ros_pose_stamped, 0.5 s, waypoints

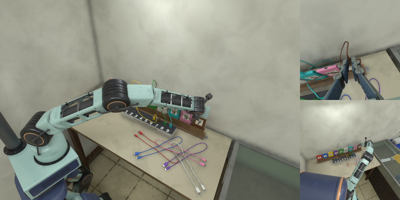R 732 -346 185, 68 15 -72, 22 -98 0, 11. Base. Camera -19 -635 865, 57 53 -62, 70 -72 3
pose: {position: {x: 0.7316, y: -0.3464, z: 0.1845}, orientation: {x: -0.921, y: -0.100, z: -0.373, w: 0.042}}
gripper: {position: 0.0108}
base: {forward: 0.0000, left: 0.0000, turn_left: 0.000}

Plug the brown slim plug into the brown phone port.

pose: {position: {x: 0.7319, y: -0.3460, z: 0.1860}, orientation: {x: -0.920, y: -0.100, z: -0.375, w: 0.044}}
gripper: {position: 0.0320}
